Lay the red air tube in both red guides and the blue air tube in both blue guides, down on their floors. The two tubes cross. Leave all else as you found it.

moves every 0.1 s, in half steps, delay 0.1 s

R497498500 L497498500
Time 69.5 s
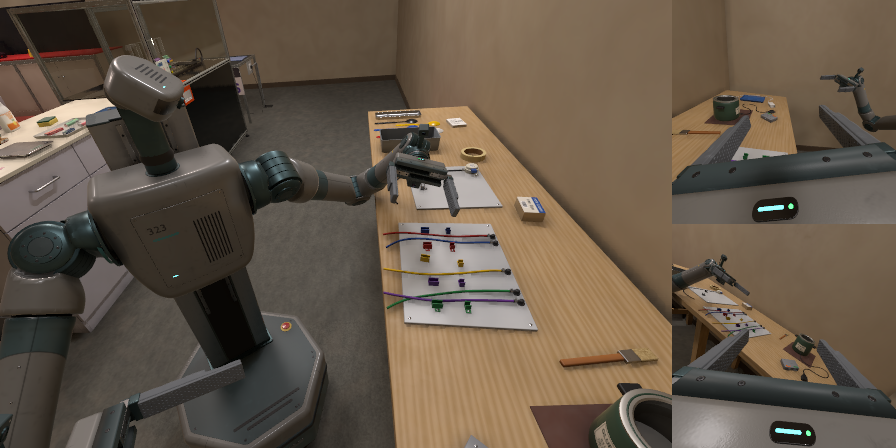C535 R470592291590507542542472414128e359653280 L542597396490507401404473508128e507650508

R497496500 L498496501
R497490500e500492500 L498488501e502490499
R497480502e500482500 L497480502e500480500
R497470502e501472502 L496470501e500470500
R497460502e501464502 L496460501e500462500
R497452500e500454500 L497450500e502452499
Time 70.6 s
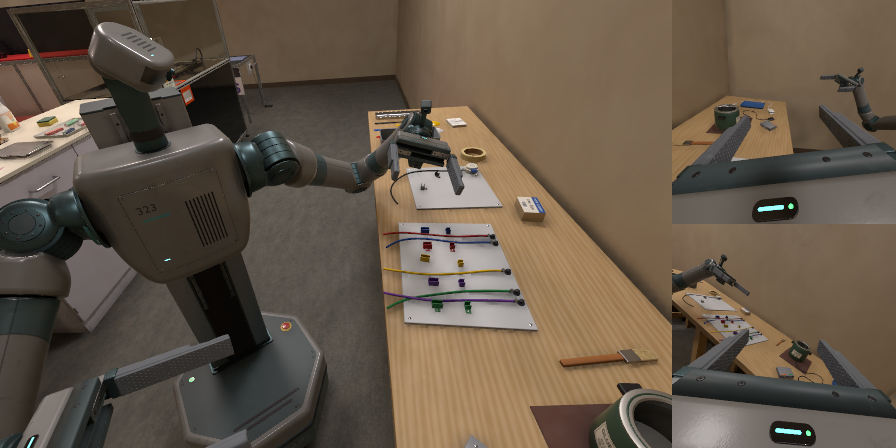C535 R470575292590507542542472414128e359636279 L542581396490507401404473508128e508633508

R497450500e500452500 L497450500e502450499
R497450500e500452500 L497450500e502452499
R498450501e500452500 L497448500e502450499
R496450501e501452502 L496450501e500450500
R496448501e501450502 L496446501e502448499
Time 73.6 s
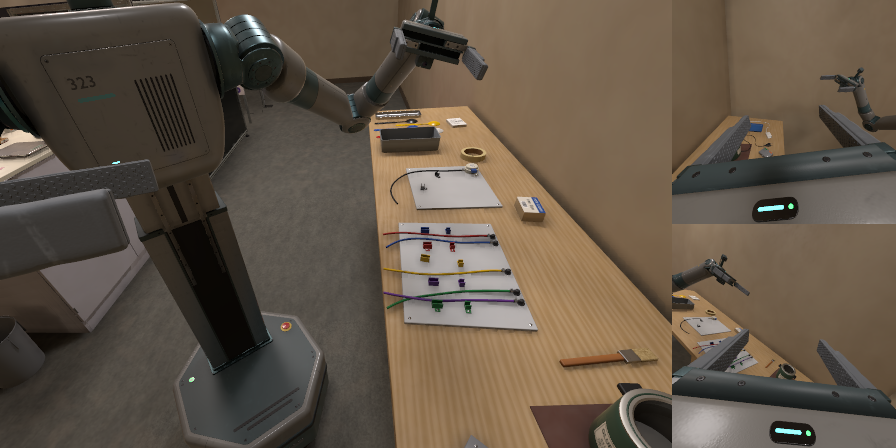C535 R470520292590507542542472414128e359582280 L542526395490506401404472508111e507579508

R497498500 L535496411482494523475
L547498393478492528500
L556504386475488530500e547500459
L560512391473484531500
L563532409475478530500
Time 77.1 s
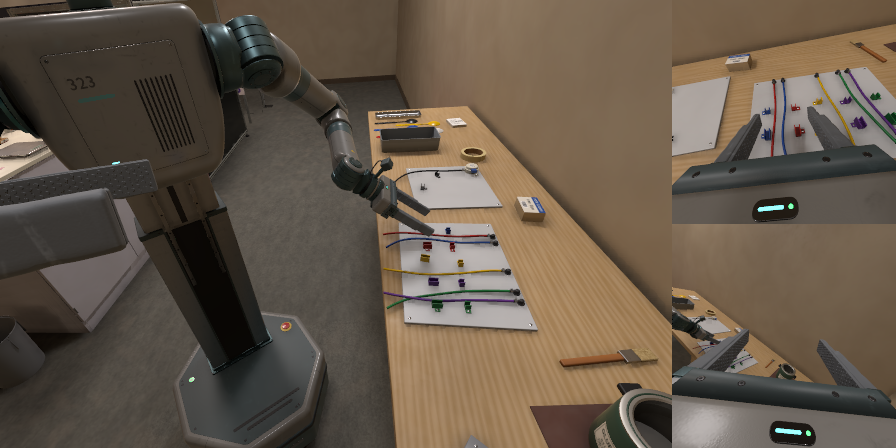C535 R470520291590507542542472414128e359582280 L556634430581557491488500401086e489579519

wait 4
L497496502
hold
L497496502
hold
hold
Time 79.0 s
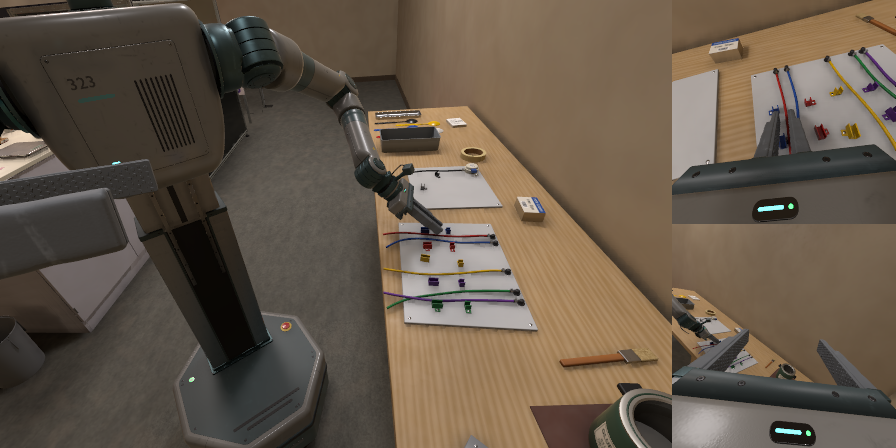C535 R470520291590507542542472414128e359582280 L566647436573565482477500403016e497566522

L497512500
hold
hold
L497498500500500500484
hold
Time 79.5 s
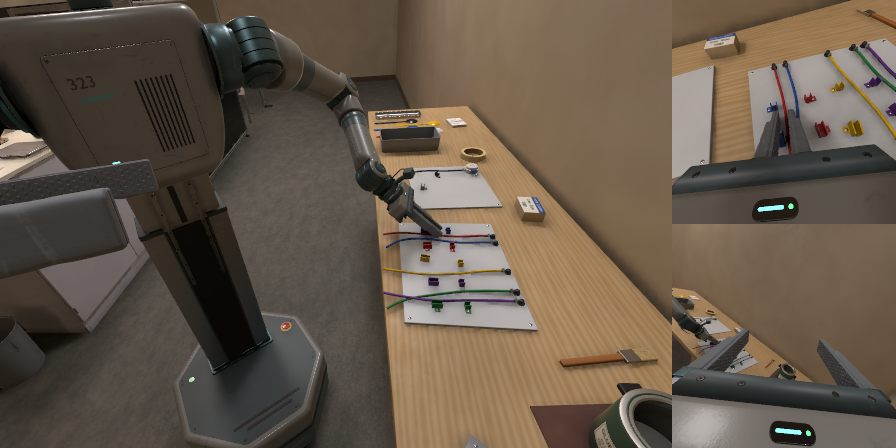C535 R470520291590507542542472414128e359582280 L566649436573566482476500403005e497566522

L498498501
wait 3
L500482497503498508500
L503468490504498517500
L506458467506496525500
L507462444506496525500
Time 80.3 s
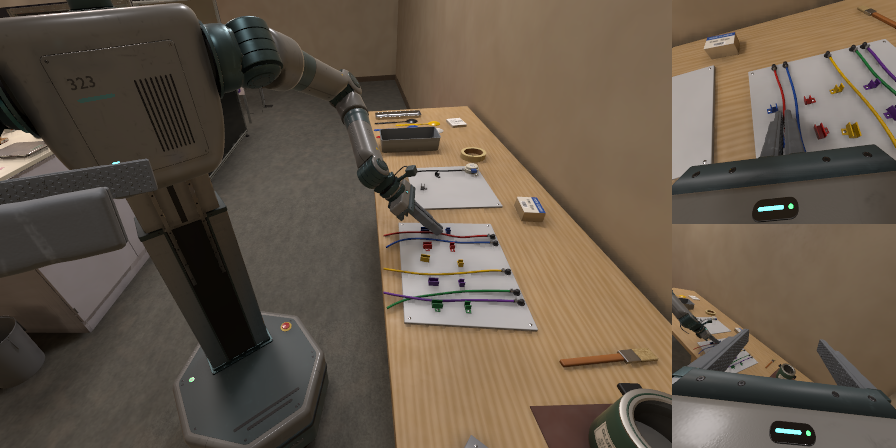C535 R470520292590507542542472414128e359582280 L567646435569571483477500403005e506560520

L511476426504494517500
L513492422502494506500
L510500446
hold
L498498494
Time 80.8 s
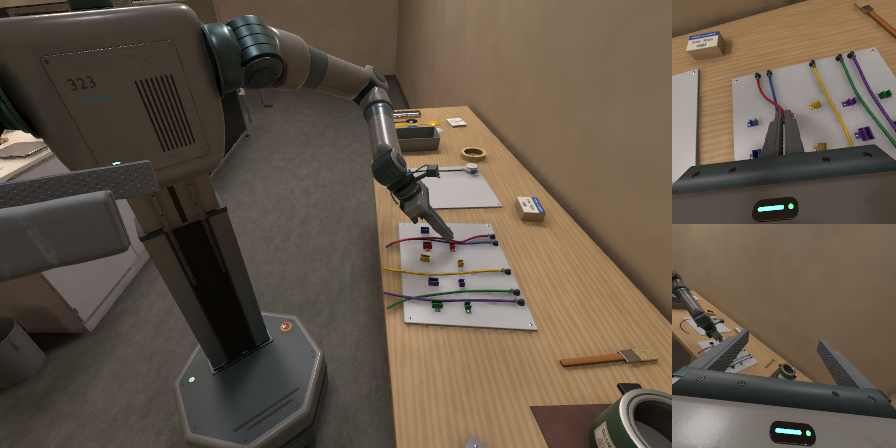C535 R470521291590507542542472414128e359582280 L570643421563577488481500402005e520562509

hold
hold
hold
hold
L497506502500498500500
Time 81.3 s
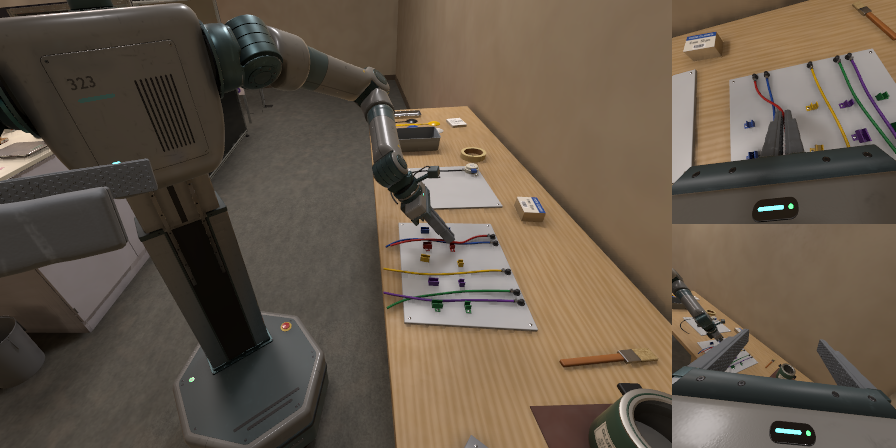C535 R470520291590507542542472414128e359582280 L570643421563577487481500402005e520562509

L492512503
L490516507499500496500
L491514509497502490500
L493514507496500481500
L495512506494498475500
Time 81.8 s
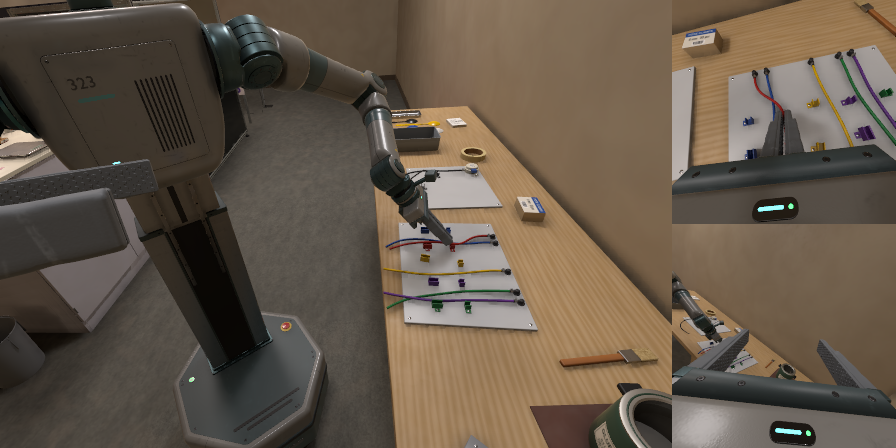C535 R470520291590507542542472414128e359582280 L568646422565574487480500402005e516566510

L495510503496490473500
L497508502497486478515
L497504500498488487500
hold
hold
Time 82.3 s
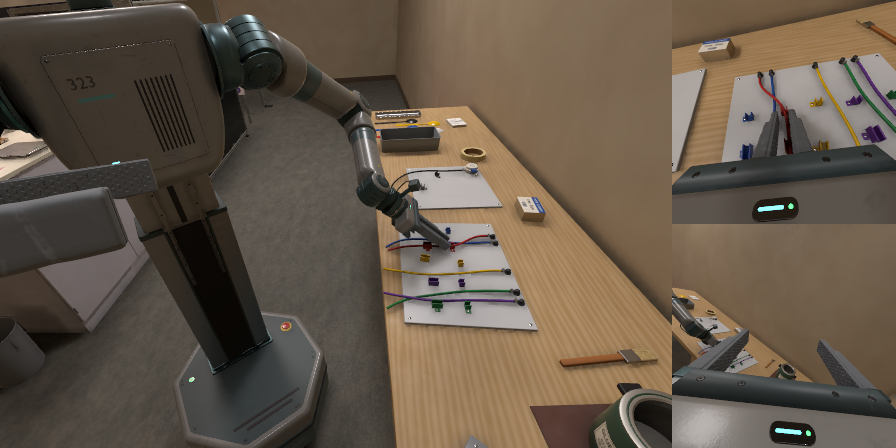C535 R470520291590507542542472414128e359582280 L568648422577563490487500401020e506579509

hold
L497498502
hold
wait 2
L496480501500502497500
L492464503499506496540e503478515
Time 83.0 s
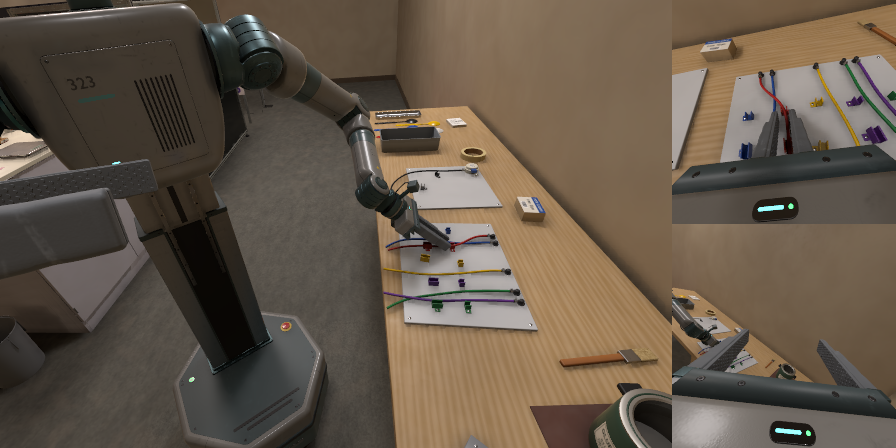C535 R470520291590507542542472414128e359582280 L568648422577563490488500401020e506579509

L488454514499510496500e502456530
L481456526499514496500
L479466530499514496500
L481480526500512497500
L488490514499508498500
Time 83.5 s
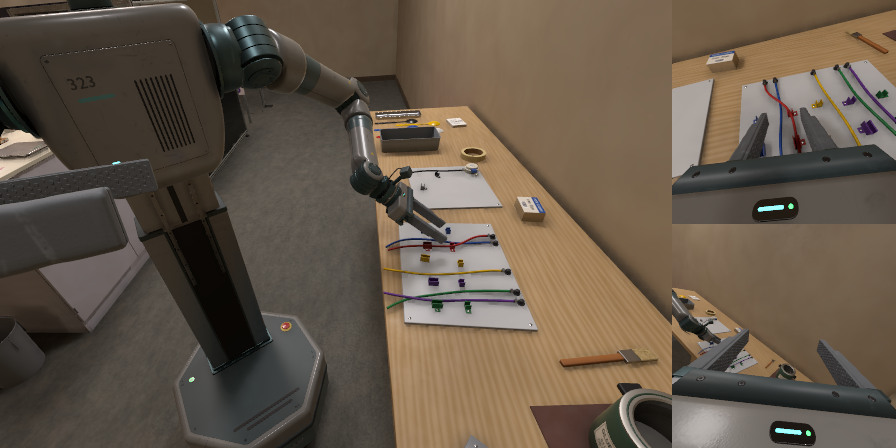C535 R470520292590507542542472414128e359582280 L565640427578561483478500402060e505567517

hold
hold
hold
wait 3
L501506509500504497460
L505514514499508496460
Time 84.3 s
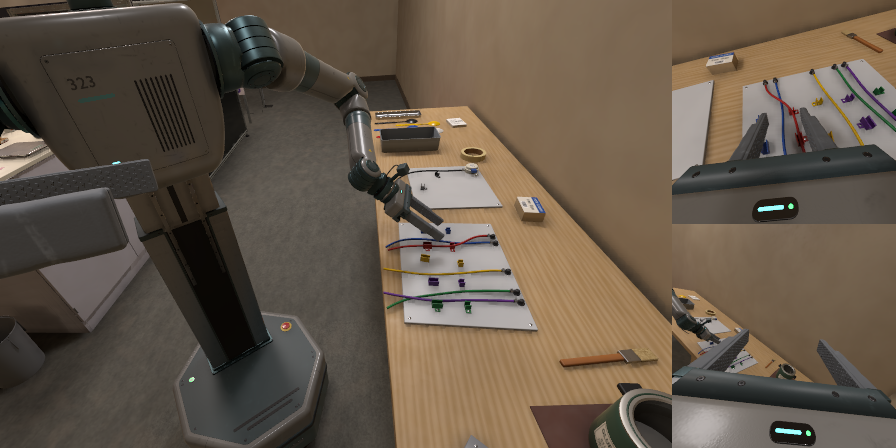C535 R470520291590507542542472414128e359582280 L564640428577560481477500403060e505566518

L505522514499510496460
L502522506499510496489
L498524501499510496500
L497524500
L497524500499504498500
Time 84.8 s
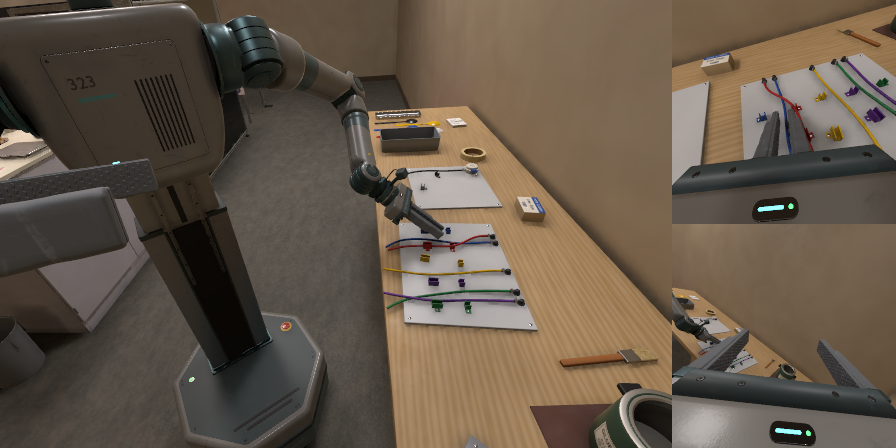C535 R470520292590507542542472414128e359582280 L565645429578558476470500405017e502566520

L497520500
L498514501
hold
hold
L496498501500500500484
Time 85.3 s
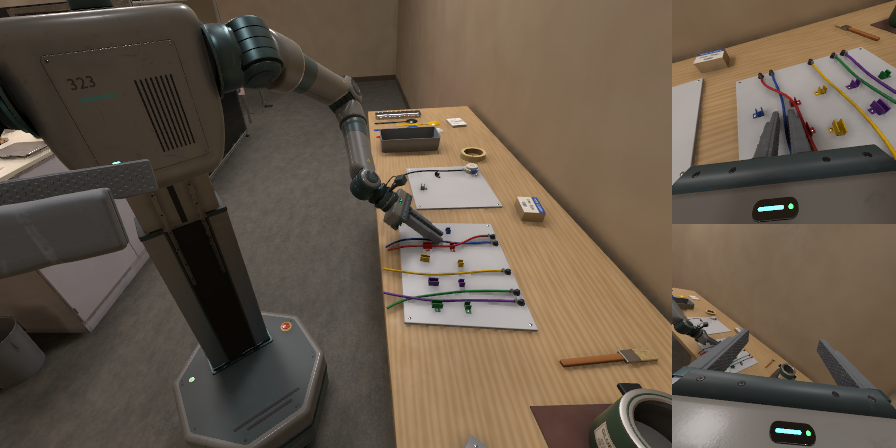C535 R470520291590507542542472414128e359582280 L565649429578557474469500405017e500568519

hold
hold
L498498501
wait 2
L505488514503492510500
L511482526508486521500
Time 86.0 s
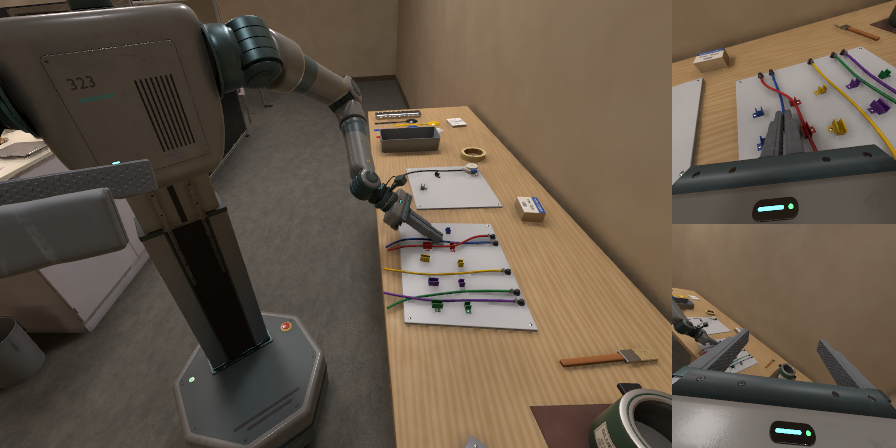C535 R470520291590507542542472414128e359582280 L565649429578558475469500405005e501567519

L514478530507482524500
L514480527506482523500
L514480527504482519500
L514480527503482515500
L516484533503478510500
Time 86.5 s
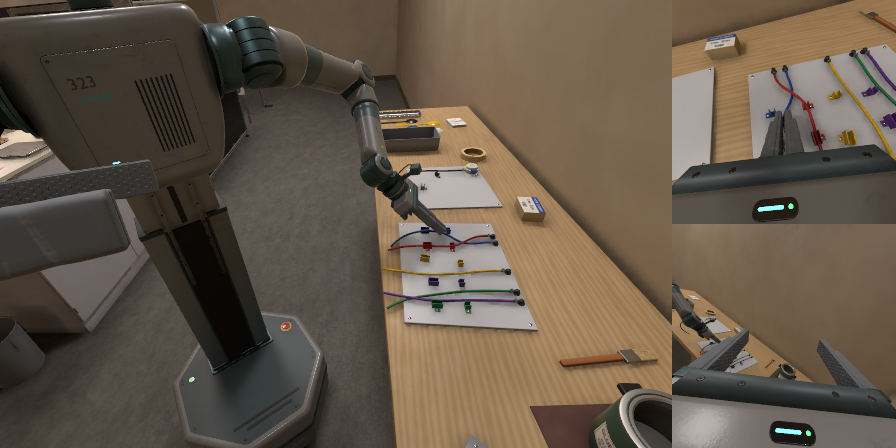C535 R470521291590507542542472414128e359582280 L568645435570570485480499402005e511557518

L517488534501474504500
L514492527501480502500
hold
hold
hold
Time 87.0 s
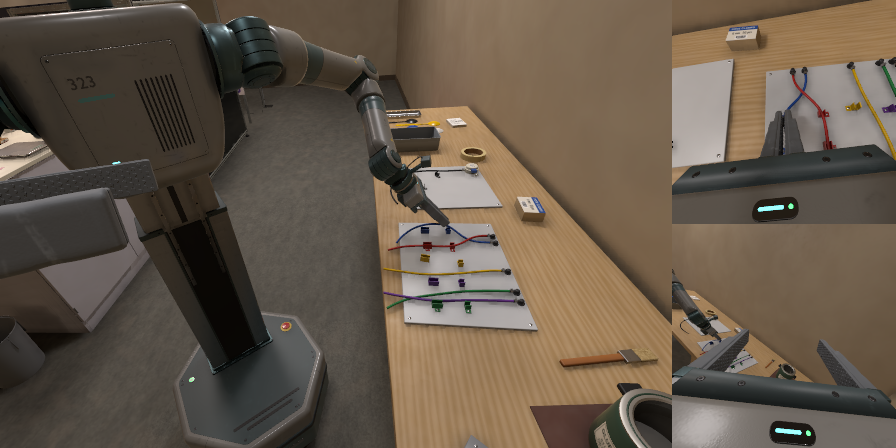C535 R470520291590507542542472414128e359582280 L572643441568574496495500400005e513555518

hold
L496502501500500493500
L492508499499500488500
L488512497500504486500
L488512494498508484500
L490512497498508480500
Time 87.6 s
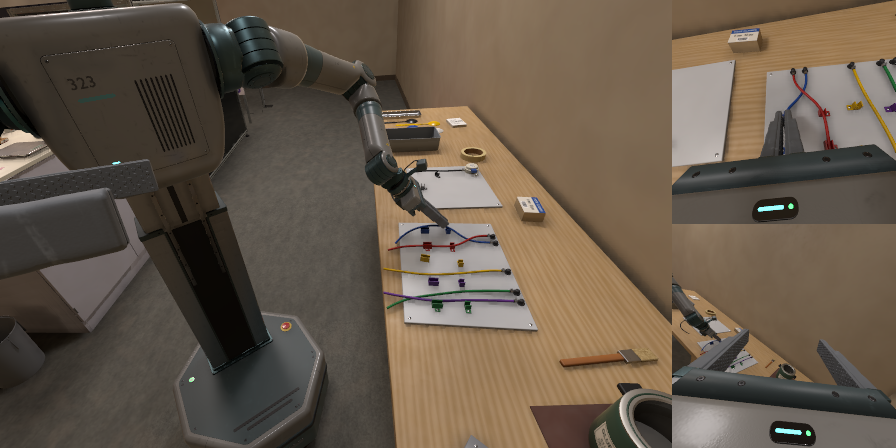C535 R470520291590507542542472414128e359582280 L571645440572569496494500400005e509560518

L493512497496508473500
L494510499496510473500
L494508499498514480540
L496504498498512487540
L497502500500508493540
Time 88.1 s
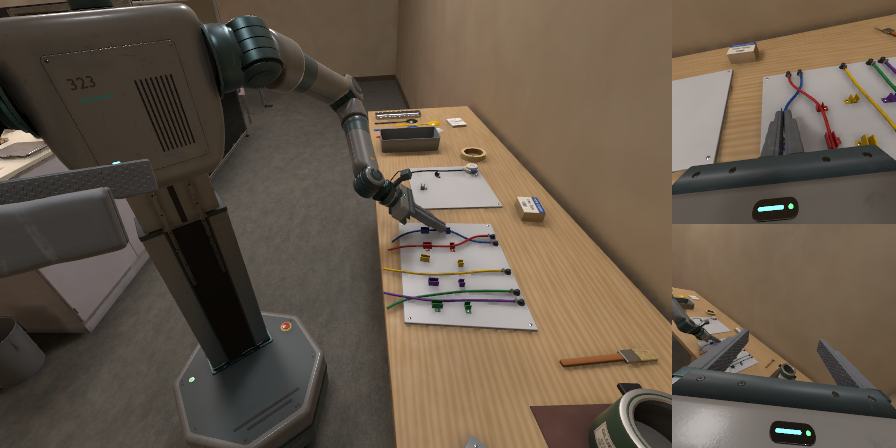C535 R470520292590507542542472414128e359582280 L570648440582556488486500401021e500568520

L497500500499504498529
hold
L498496501500500500500
hold
hold
hold
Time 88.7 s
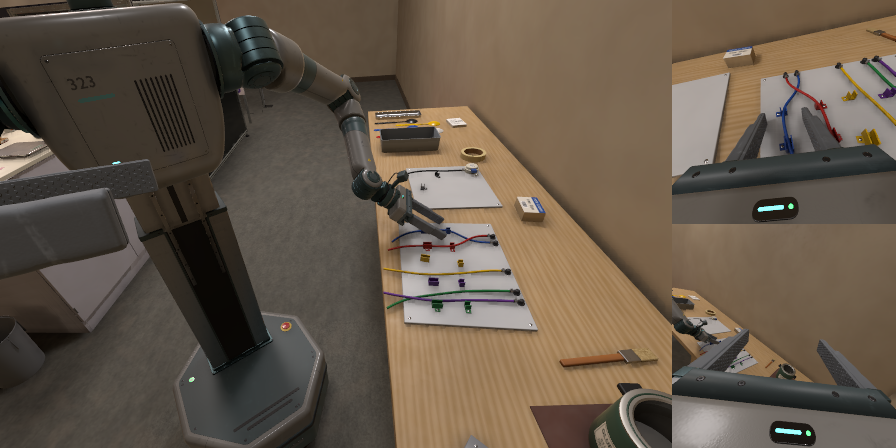C535 R470520291590507542542472414128e359582280 L570648440583555486484500401066e499568520

L496484491501498504500
L495470479500496507500
L493468463502494506500
L493478456501494502500
L492496461500494500500
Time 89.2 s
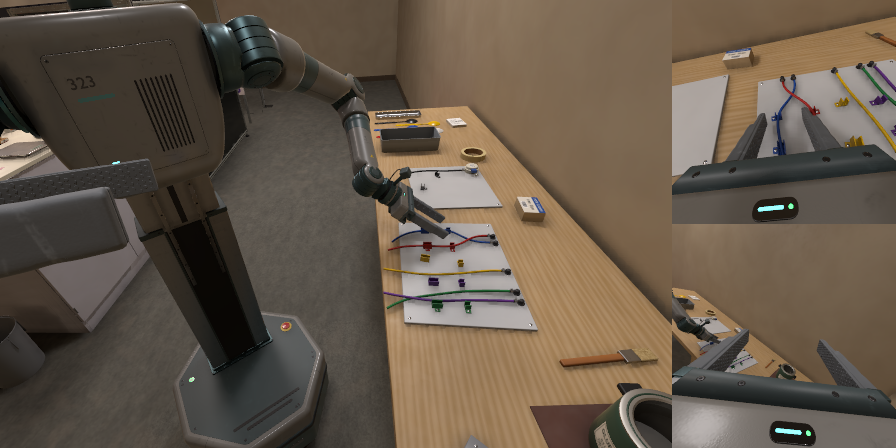C535 R470520291590507542542472414128e359582280 L569644434581557489487500401066e503568517

L494510475
L495516489
L496518498
hold
hold
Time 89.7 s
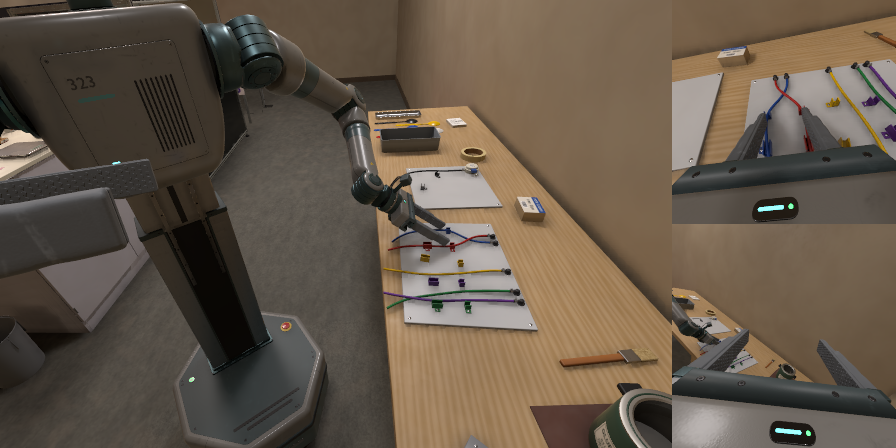C535 R470520292590507542542472414128e359582280 L568647431582557490488500401066e503574515

L497500500
hold
hold
hold
L496480501500500503500
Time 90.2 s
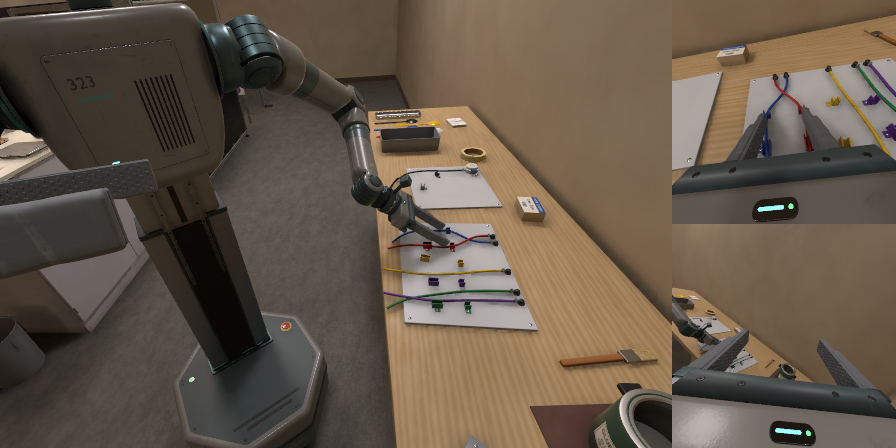C535 R470520291590507542542472414128e359582280 L568647431582557490488500401066e503574514

L490460503501500504540
L471434504500500503540
L450420506501500502540
L433416509500500500524
L429424511
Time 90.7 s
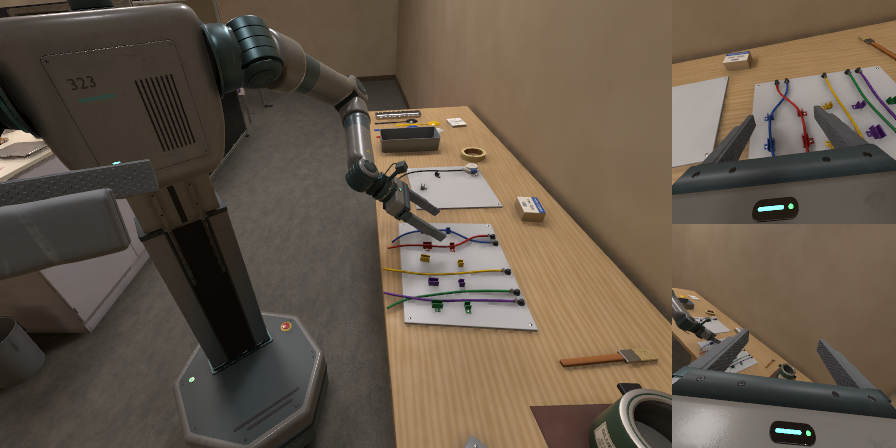C535 R470520291590507542542472414128e359582280 L561634432580559490488500401128e504566519

L450448509
hold
L494490502
hold
hold
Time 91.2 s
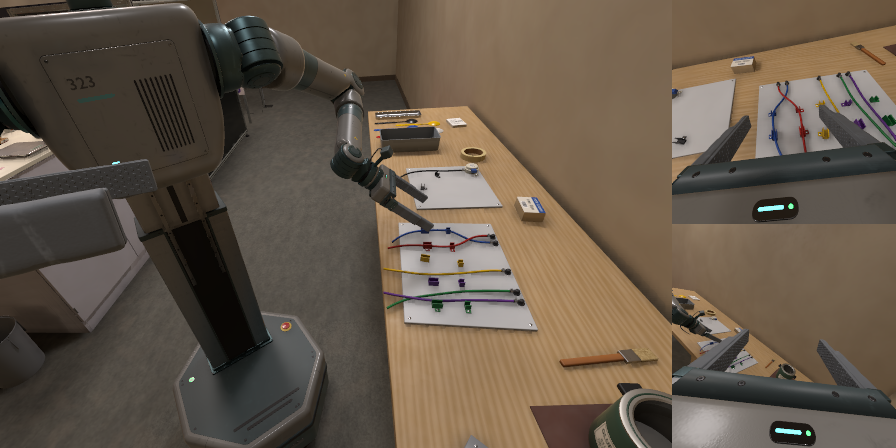C535 R470521291590507542542472414128e359582280 L555628433580559490488500401128e502564521

hold
hold
hold
hold
hold
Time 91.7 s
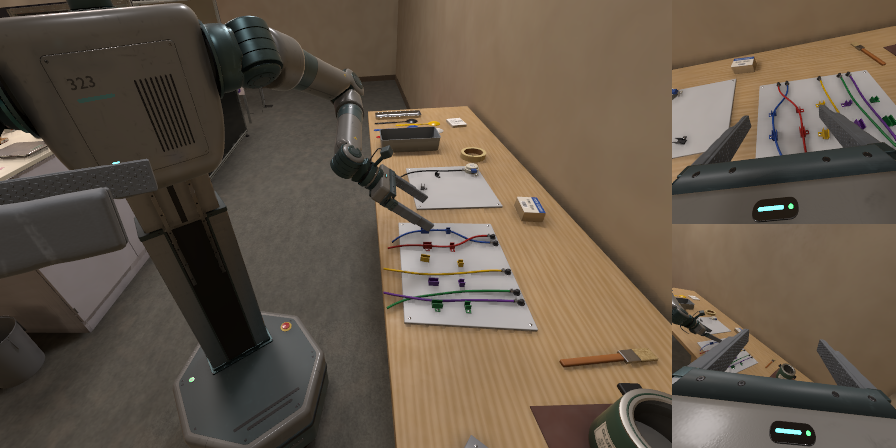C535 R470520291590507542542472414128e359582280 L555628433580559490488500401128e502564521

hold
hold
hold
hold
hold
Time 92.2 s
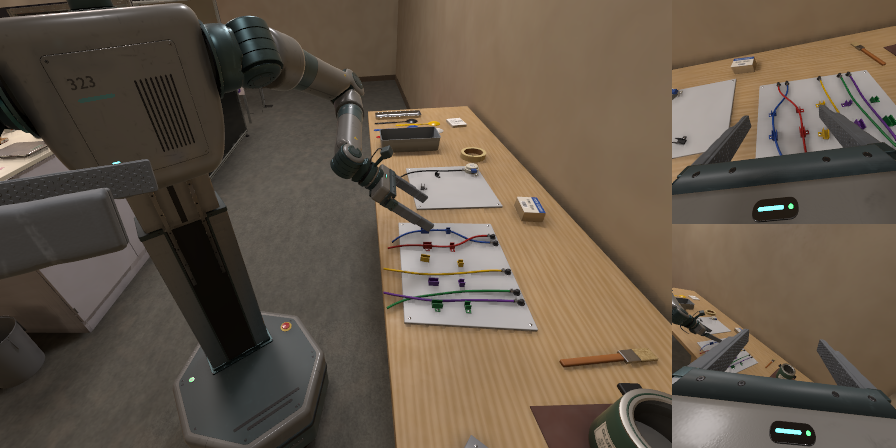C535 R470520291590507542542472414128e359582280 L555628433580559490488500401128e502564521

done
